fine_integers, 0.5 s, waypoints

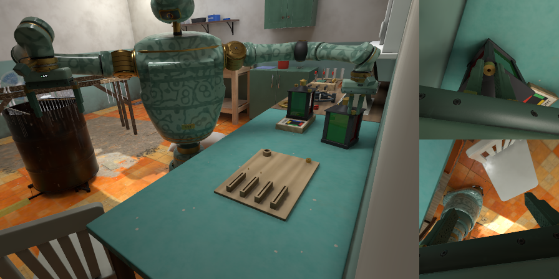R 404 -395 293, 0 0 -100, 0 -100 0, 110. L 374 646 168, 0 0 -100, -55 -83 0, 19. Base. Camera 1161 -57 477, -90 14 -41, 17 98 -6
40359,-39486,29309,-31416,4,25,11000,37365,64626,16789,30050,-9034,0,1861,0,0,0

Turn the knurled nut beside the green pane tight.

40341,-39504,29309,-31414,4,14,11000,37299,64608,16840,21581,-22857,60,2861,13,-13,-3
